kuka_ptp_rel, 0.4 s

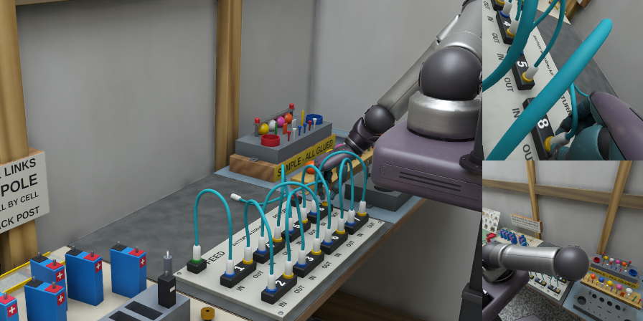R joints 84 75 38 107 6 17 -115, 380 -187 61, 5 4 -100, 74 66 7, 2, tips 15 34 124, 16 57 125, 7 45 63, -10 43 56, -22 41 51. Torso joints 887. Base. Camera -260 1218 714, 51 -79 -35, -83 -55 3

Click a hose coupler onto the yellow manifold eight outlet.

PTP_REL {A1 -0.14, A2 0.73, A3 -0.16, A4 -0.51, A5 -0.22, A6 -0.15, A7 -0.15}
GRIP(0.0)
SET_index({index_x 0.1, index_y -1.2, index_z -0.9})
